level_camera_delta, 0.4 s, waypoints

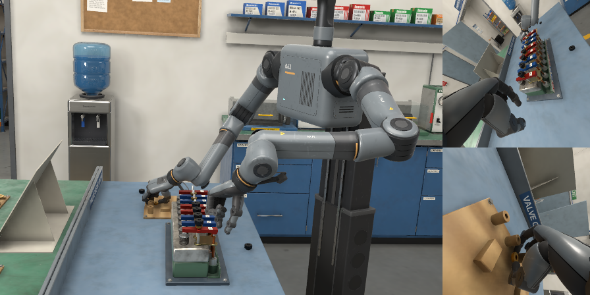R -223 702 1970, -12 86 49, -99 -8 -10, 8, tips 17 29 107, 25 62 109, 6 44 66, -13 41 59. L 30 503 1263, -13 98 -11, 66 0 -75, 13, tips 16 -26 123, 25 -67 125, 6 -43 74, -13 -40 67. Base. Camera 719, 1 23 97, 100 -5 0

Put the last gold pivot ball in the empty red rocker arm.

R500488500500500499497t501503499i500497499m500500502r500500501 L500499499500500500499t500500500i500501500m500500500r500500500
